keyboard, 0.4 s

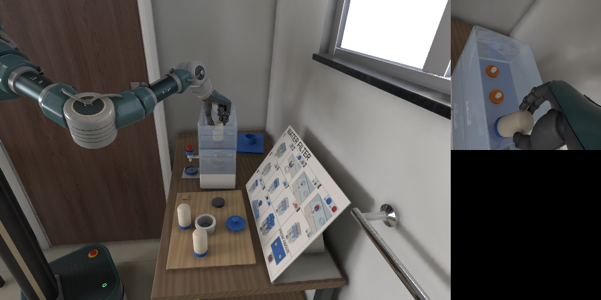R -29 363 849, 7 99 -7, 67 0 74, 33, tips 14 24 124, 24 72 125, 7 72 125, -10 40 61, -21 40 55. Base. Camera 628, 0 49 87, 100 0 0

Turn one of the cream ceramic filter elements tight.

> d1 w1 e47 x14 ring 0 0 -1 little -1 1 -2
